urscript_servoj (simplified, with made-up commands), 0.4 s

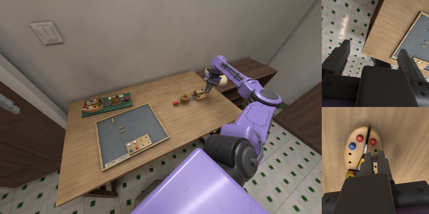R joints 131 93 49 65 -57 -108 89, 374 -715 72, 0 0 -100, -99 -16 0, 12. L joints 142 9 18 57 16 -107 43, 600 240 317, 0 0 -100, 0 -100 0, 94. Torso joints 640. Base. Head -39 49. Camera 111 -50 594, 51 -41 -75, -63 -78 0
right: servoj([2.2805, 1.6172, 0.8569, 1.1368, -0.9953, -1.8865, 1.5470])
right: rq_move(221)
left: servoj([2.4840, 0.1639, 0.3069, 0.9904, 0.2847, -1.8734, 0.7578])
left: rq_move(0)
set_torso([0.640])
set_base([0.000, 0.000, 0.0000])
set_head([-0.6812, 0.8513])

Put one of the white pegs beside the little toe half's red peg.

right: servoj([2.2715, 1.6151, 0.8450, 1.1344, -0.9988, -1.8594, 1.5329])
right: rq_move(254)
set_base([0.000, 0.000, 0.0001])
set_head([-0.6802, 0.8513])
